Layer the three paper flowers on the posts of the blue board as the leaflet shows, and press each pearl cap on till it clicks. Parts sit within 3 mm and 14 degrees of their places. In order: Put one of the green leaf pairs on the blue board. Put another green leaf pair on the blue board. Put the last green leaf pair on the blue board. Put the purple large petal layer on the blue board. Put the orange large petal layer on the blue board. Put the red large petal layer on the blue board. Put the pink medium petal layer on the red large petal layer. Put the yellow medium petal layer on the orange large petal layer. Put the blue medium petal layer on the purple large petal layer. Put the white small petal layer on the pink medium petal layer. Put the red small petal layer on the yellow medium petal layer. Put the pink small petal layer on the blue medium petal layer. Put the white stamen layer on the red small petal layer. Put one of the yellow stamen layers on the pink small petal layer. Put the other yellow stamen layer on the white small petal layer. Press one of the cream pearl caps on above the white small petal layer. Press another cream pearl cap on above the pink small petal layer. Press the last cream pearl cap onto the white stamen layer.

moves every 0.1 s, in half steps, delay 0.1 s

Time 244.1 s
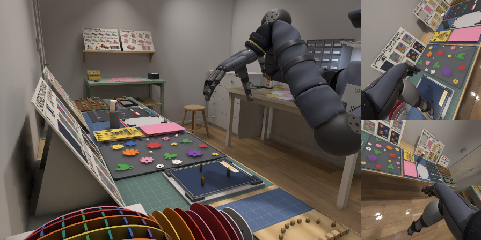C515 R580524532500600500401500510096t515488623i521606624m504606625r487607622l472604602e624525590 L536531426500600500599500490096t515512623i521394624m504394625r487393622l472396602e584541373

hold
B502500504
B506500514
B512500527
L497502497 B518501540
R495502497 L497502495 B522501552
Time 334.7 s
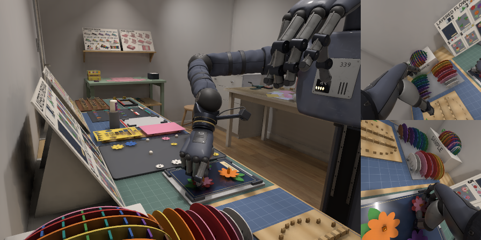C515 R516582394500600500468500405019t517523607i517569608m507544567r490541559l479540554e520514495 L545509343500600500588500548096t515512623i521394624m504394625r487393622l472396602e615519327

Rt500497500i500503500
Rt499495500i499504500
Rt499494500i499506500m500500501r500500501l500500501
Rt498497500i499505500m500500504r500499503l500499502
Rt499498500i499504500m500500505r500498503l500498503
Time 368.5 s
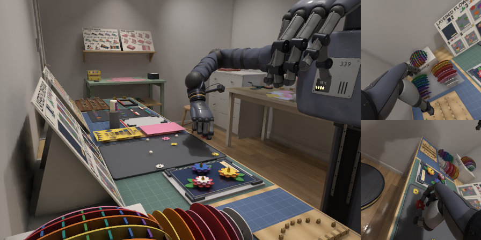C515 R525574458500600500522500402012t517527607i518565608m506543569r490541561l479540555e540507552 L545509343500600500588500548096t515512623i521394624m504394625r487393622l472396602e615519327

R519494404500508500500e444488430
R521498404500508500500
R519500404500508500500
R519500404498508500500
R519500404498508501500
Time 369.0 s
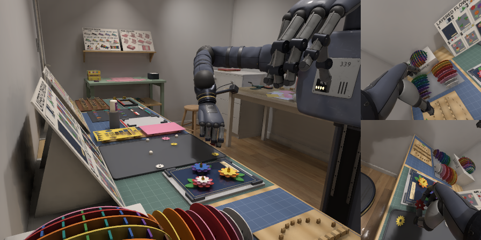C515 R530573431500600501515501401012t517527607i518565608m506543568r490541561l479540555e526506529 L545509343500600500588500548096t515512623i521394624m504394625r487393622l472396602e615519327

R518500406500508502500i500496498r500500499e467492405
R517504418500506500500t500502499i500495498m500501499
R515508434498506500500r500501498l500501499
R510512455
R504512476500502502500m500500499
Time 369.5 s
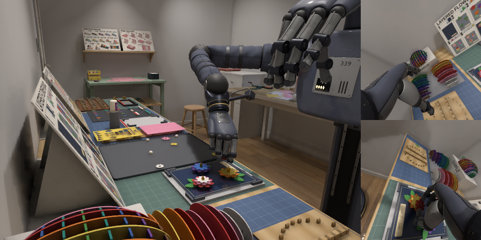C515 R535574410500600501509501400012t517527607i517565608m506544567r490541560l479540554e520505510 L545509342500600500588500548096t515512623i521394624m504394625r487393622l472396602e615519327

R502508492
R500504498
hold
hold
hold
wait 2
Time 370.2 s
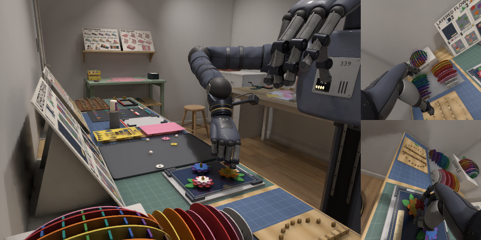C515 R535576407500600500508500400012t517527607i517565608m506544566r490542559l479541554e520507506 L545509343500600500588500548096t515512623i521394624m504394625r487393622l472396602e615519327

hold
R498502500
R498504500
R500508500
R500510500
R500510500
R500510500
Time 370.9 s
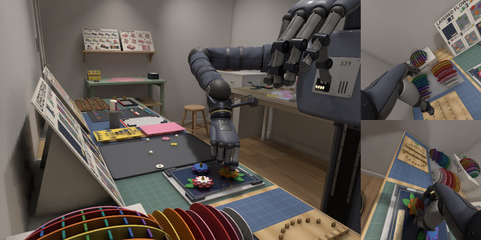C515 R535578407500600500508500400012t517527607i517565608m506544566r490542559l479541554e520508506 L545509343500600500588500548096t515512623i521394624m504394625r487393622l472396602e615519327

R500512500
R500512500
R500510500
R500506502
hold
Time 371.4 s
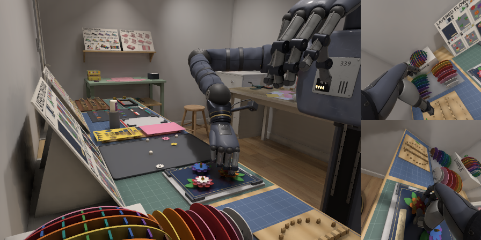C515 R535581407500600500508500400012t518527607i517565608m506544566r490542559l479541554e520509506 L545509343500600500588500548096t515512623i521394624m504394625r487393622l472396602e615519327

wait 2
Ri501497499
Rt500501500i500499500
Rt500499500i500501500
Rt500498500i500502500
Rt500496501i500504500
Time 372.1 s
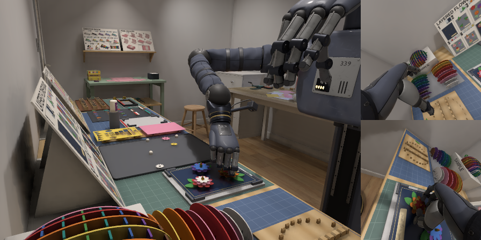C515 R535581407500600500508500400013t517527607i517565608m506544566r490542559l479541554e520509506 L545509343500600500588500548096t515512623i521394624m504394625r487393622l472396602e615519327

Rt499495501i499505500
Rt499496499i499506499m500500503r500500502l500500502
Ri499504499m500499505r500500503l500500503
Rm500500506r500501503
Rm500500504r500500502
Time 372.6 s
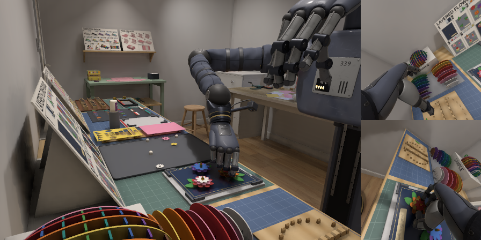C515 R535581407500600500508500400021t517521606i517573608m506543570r490542562l478541556e520509506 L545509343500600500588500548096t515512623i521394624m504394625r487393622l472396602e615519327

Rm500500503r500500502l500500502
R500490500
R500480502500504500500
R495472511500512500500r500499501l500499501e500480515
R488470522500518500500
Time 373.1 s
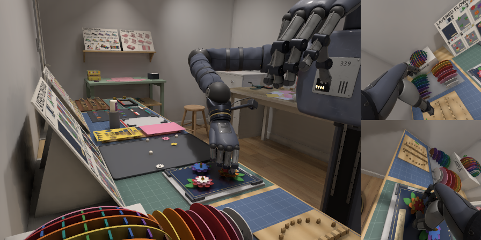C515 R535579407500600500507500400022t517521606i517573607m506543574r490542564l478541558e520509507 L545509343500600500588500548096t515512623i521394624m504394625r487393622l472396602e615519327

R477474540500524500500r500499501
R469482556500532500500r500499501l501499501
R465492563500534500500
R462496567500536500500
R462500569500536500500
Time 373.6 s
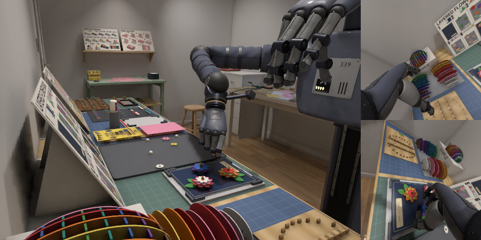C515 R528573419500600500481500402022t517521606i517573607m506543574r490540566l479539560e523506520 L545509343500600500588500548096t515512623i521394624m504394625r487393622l472396602e615519327

R464500567500536500500e526498560
R462500567500536500500
R462500567500536500500
R464502569502536499500
R462498569502536500500
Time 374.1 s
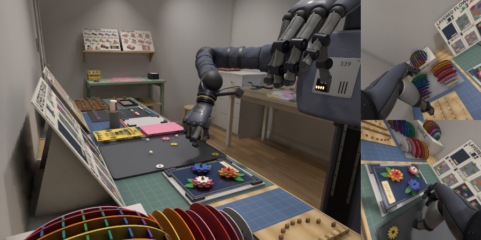C515 R517573438500600499448499414022t517521606i517573607m506543574r490540566l479539560e530507538 L545509343500600500588500548096t515512623i521394624m504394625r487393622l472396602e615519327

R462498567500536500500
R462500567500538500500
R462502569502538500500
R462500569502536500500
R462500567500536500500
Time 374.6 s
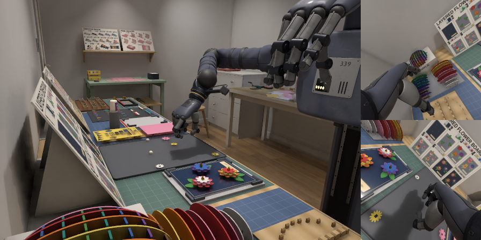C515 R506573456500600500422500438022t517521606i517573607m506543574r490540566l479539560e539508550 L545509343500600500588500548096t515512623i521394624m504394625r487393622l472396602e615519327

R462500567500536500500
R462500567502536500500
R462502569502536500500
R462508567500536500500
R465516563500536500500
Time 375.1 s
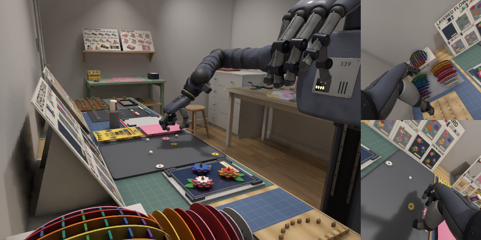C515 R495573475500600500405500469022t517521606i517573607m506543574r490540566l479539560e547508558 L545509343500600500588500548096t515512623i521394624m504394625r487393622l472396602e615519327

R472526551502532500500
R481534534502526500500
R489532518500518500500e489500493
R496522507500512502500
R498510500500506502500
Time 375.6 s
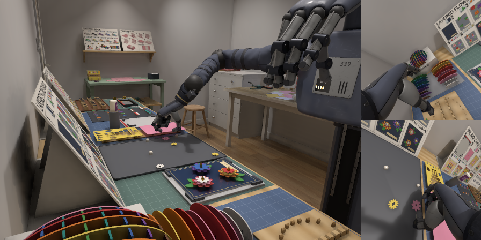C515 R488581487500600500400500496022t517521606i517573607m506543574r490540566l479539560e547509558 L545509343500600500588500548096t515512623i521394624m504394625r487393622l472396602e615519327

R502506500
hold
R500500500
hold
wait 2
R496508499500502500500
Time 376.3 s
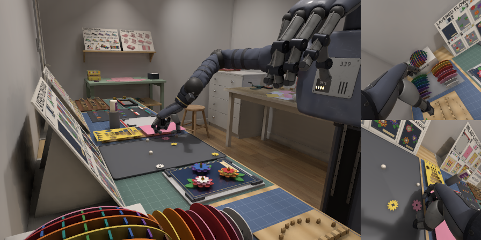C515 R488582487500600500400500498022t517521606i517573607m506543574r490540566l479539560e547509558 L545509343500600500588500548096t515512623i521394624m504394625r487393622l472396602e615519327

R494518499
R496520499
R498518500
R500512500
R500506500
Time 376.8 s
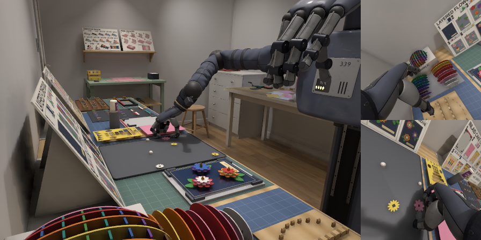C515 R487587487500600500400500499022t517521606i517573607m506543574r490540566l479539560e545510556 L545509343500600500588500548096t515512623i521394624m504394625r487393622l472396602e615519327

R500504500
hold
hold
Rt501504500i501496500
Rt501505500i501495500
